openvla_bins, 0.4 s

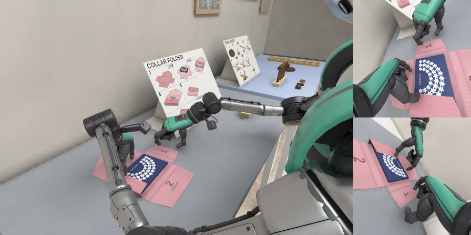R -29 104 785, -26 83 50, -96 -15 -24, 37, tips 15 11 114, 15 83 115, 6 44 74, -10 40 66, -21 39 60. L -154 149 688, 5 92 40, -3 40 -92, 44, tips 12 -7 123, 15 -89 124, 6 -44 74, -10 -40 66, -21 -39 60. Base. Camera 1289, 1 -89 -46

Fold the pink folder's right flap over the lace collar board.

126 131 129 128 130 129 99 128 128 128 128 128 128 128 128 128 128 128 128 128 128 128 128 129 129 128 128 128 119 128 129 128 128 128 128 128 128 128 128 128 128 128 128 128 128 128 128
